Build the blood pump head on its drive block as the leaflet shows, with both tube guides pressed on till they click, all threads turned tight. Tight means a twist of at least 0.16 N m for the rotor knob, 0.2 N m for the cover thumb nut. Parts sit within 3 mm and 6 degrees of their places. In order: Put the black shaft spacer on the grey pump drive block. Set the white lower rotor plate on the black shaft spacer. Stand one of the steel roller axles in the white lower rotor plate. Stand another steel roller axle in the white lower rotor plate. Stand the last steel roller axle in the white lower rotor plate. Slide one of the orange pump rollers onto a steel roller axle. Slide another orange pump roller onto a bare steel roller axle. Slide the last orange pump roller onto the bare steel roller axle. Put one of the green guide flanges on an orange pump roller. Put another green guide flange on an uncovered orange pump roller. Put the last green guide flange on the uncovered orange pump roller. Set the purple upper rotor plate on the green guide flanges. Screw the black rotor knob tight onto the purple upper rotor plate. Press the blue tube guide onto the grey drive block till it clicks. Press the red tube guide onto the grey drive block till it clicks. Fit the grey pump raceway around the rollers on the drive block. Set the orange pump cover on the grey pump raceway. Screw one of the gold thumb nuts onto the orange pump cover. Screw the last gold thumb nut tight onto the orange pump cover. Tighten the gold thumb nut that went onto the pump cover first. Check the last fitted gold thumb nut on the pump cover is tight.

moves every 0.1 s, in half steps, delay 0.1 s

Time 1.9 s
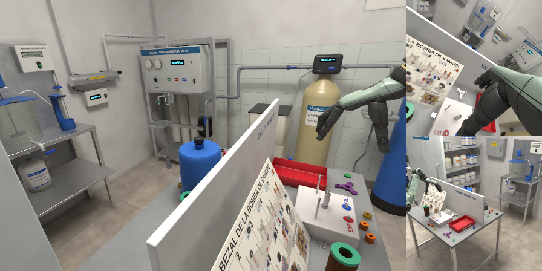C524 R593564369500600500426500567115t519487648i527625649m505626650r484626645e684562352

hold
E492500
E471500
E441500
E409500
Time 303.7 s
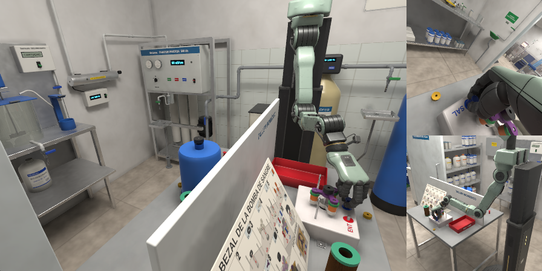C524 R615627383501600494501494400005t519544648i531567650m507569650r487551567e626586500

R500508500t503519493i498489496m500489494r500500501
R500510500t504527489i497485494m499486492
R500514500t503528489
R500518500m499485492
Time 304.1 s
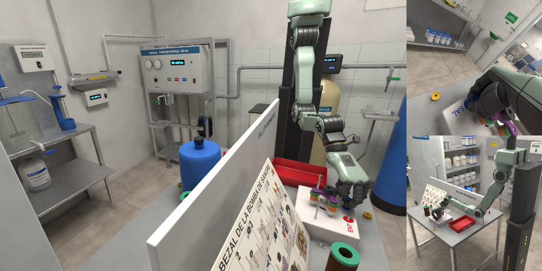C524 R615627383501600494501494400004t520544648i531566650m508568650r487551568e626586500

R500522500
R500526500
R500530500t503527489m500487494
R500532500
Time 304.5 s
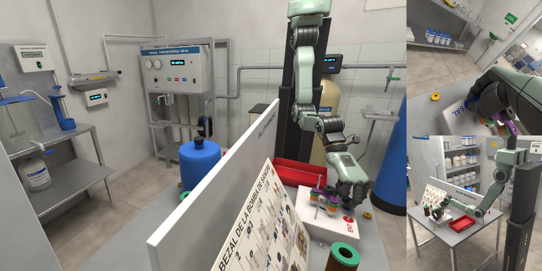C524 R615627383501600493501493400003t520545648i531565649m507568649r487551568e626586500

R500532500
hold
hold
R502526500t502525490i497488495m500488494r500500499
R500522500t502523491i497489496m500489495
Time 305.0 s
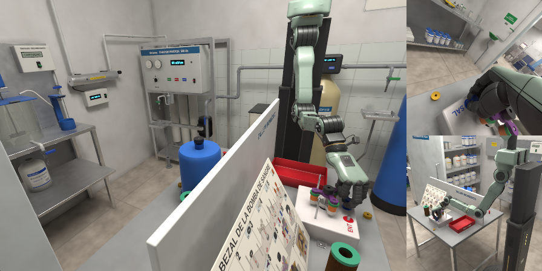C524 R615627383501600493501493400003t520545648i531565649m508568650r487551568e626586500

R502516500t502522492
R502512500t502521492i497490496m499490495
R502508500502500500500
R502502500t502520493
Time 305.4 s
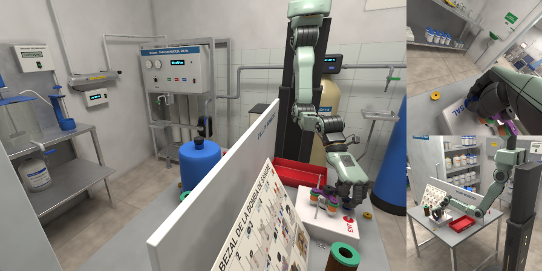C524 R615627383501600493501493400004t520545648i531566650m508568650r487551567e626586500

R500500498m500490495
R500498498t502519493
hold
hold
Rt501510497i499495498m500495498
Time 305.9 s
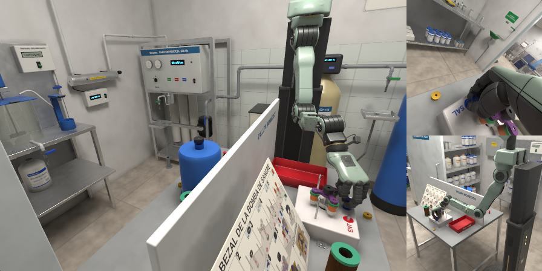C524 R615627383500600494501494400004t520544648i531566650m508569650r487551567e626586500

Rt500501500i500500501m499500500
Rt500499500i500501500m500501500
R500498500
Rt500500499i500501499m500502500
Rt500500499m500502500
Rt500496500i500505500m500505500r500500501
